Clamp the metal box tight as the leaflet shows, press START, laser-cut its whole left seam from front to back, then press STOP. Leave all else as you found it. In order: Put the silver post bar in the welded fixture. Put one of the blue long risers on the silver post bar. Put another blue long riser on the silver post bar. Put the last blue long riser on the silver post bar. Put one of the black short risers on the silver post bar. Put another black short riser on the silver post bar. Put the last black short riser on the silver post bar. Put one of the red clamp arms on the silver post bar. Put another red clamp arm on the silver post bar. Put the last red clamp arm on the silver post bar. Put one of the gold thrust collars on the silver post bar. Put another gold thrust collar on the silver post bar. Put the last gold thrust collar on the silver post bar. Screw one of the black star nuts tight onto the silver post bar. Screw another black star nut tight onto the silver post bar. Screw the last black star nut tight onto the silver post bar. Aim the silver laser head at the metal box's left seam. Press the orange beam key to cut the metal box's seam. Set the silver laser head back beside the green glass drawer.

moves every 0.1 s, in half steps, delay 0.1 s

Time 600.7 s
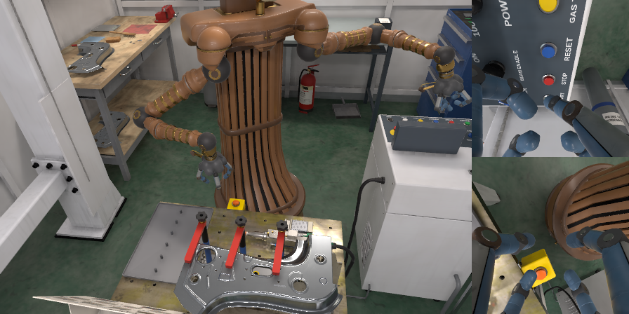C538 R459781561505597524597490521070t500455679i545500679m500545679r455500679e374717608 L749725605536593492450526583014t500500678i534500632m500466632r466500632e679664704

hold
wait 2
L496496499
L494496498
hold
hold
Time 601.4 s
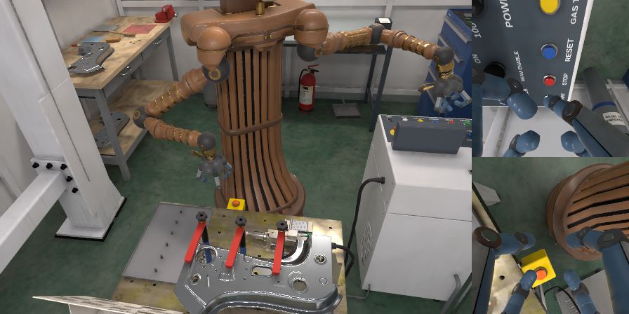C538 R459781561505597524597490521070t500455679i545500679m500545679r455500679e374717608 L748725604537593492450526583014t500500678i534500632m500466632r466500632e679664704

L500502500
L512518497
L525536494
L525542494e506516487
L518538496
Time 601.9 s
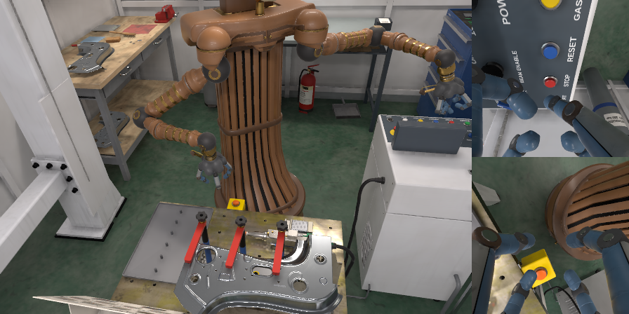C538 R459781561505597524597490521070t500455679i545500679m500545679r455500679e374717608 L752731603536593492450526583014t500500678i534500632m500466632r466500632e680667701

L508532499
L502528501
L502520501
L499514502
L497510500
